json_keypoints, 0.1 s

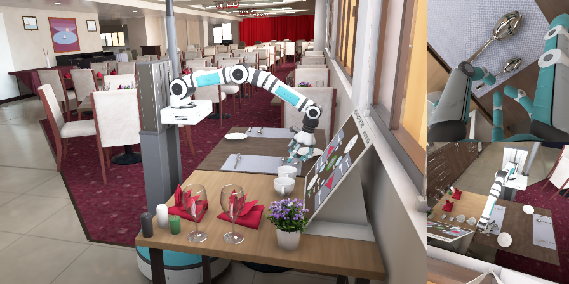R 701 -103 49, -26 0 -97, 96 -7 -26, 24, tips 0 -20 133, 112 -36 131, 12 16 132, -12 16 133, -113 -37 129. Base. Camera 759 -1760 659, -28 91 -30, 96 28 -4
{"arm": {"points": [732.0, -102.9, 165.0, 680.0, -101.4, 54.7, 722.2, -104.3, 43.4], "thumb": [0.0, -19.8, 132.9], "index": [111.5, -35.9, 130.5], "middle": [11.8, 15.7, 132.5], "ring": [-11.8, 16.4, 132.7], "little": [-112.8, -36.8, 129.0]}, "base": [0.0, 0.0, 0.000]}

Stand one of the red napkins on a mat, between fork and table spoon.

{"arm": {"points": [731.9, -103.0, 164.6, 678.1, -101.3, 54.8, 723.8, -104.5, 42.6], "thumb": [0.0, -22.8, 134.9], "index": [113.1, -36.5, 129.1], "middle": [13.8, 18.7, 134.5], "ring": [-13.8, 18.4, 134.7], "little": [-112.6, -36.1, 129.1]}}
